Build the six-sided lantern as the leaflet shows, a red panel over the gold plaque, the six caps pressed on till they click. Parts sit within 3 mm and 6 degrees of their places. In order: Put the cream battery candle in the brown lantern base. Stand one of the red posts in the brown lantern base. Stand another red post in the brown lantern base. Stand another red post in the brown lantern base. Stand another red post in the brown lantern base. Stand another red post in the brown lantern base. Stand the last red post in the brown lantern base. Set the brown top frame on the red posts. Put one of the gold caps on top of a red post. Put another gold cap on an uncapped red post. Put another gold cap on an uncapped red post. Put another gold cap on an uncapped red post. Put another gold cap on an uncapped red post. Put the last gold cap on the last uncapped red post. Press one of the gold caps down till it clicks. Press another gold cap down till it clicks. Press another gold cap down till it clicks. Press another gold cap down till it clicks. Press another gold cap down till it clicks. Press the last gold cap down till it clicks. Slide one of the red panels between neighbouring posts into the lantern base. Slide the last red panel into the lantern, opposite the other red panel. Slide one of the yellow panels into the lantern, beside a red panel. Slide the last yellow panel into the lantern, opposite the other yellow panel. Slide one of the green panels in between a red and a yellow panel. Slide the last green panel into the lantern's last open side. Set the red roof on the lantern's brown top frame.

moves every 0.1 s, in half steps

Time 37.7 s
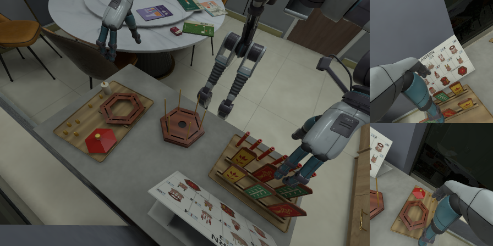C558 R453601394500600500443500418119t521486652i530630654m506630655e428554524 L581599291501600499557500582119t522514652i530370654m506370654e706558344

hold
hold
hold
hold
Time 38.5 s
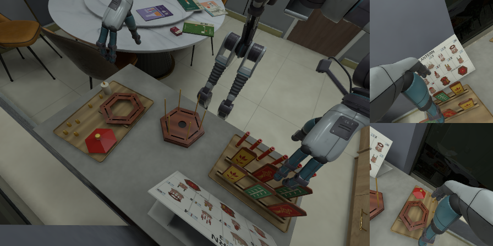C558 R453601393500600500443500418119t521486652i533629654m508630655e428554524 L581600290501600500557500582119t522514652i530370654m506370654e706558344

hold
hold
hold
R496502501t500501500i501496501m500498500
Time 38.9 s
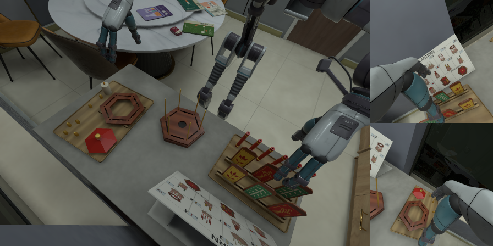C558 R453601393500600500443500418119t521486652i533629654m509630655e428554524 L581600291501600500557500582119t522514652i530370654m506370654e706558344

R493504502t500505501i501492501m500495500
R486508503500502500500t500508501i500489501m500492500
R479512505t500510501i500489500m500490500
R470520506500506500500t500511501i500490500m500489500
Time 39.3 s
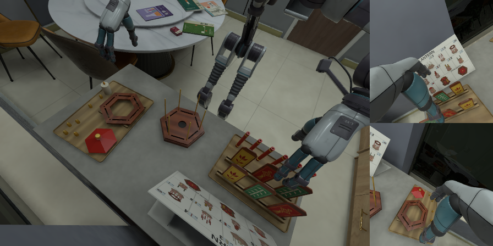C558 R450603394500600500442500418102t522496653i534616655m509621654e428554526 L581600291501600500557500582119t522514652i530370654m506370654e706558344

R466528507500510500500t500511500i500490500m500489500
R461538507500514500500t500511500i500490500m500489500
R459544509500516500500t500511500i500489500m500489500
R457548508500520500500t500511500i500489500m500488500
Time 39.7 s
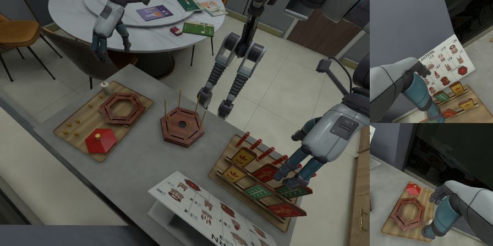C558 R442611395501600500434501425076t522509653i534603655m509607654e429556528 L581600290501600500557500582119t522514652i530370654m506370654e706558344

R456550510499522502500t500511500i500496500m500488500
R459548509499524502500t500509500i500496500m500495500
R461548509499524502500t500503500i500497500m500495500
R461546507499524502500t500502500
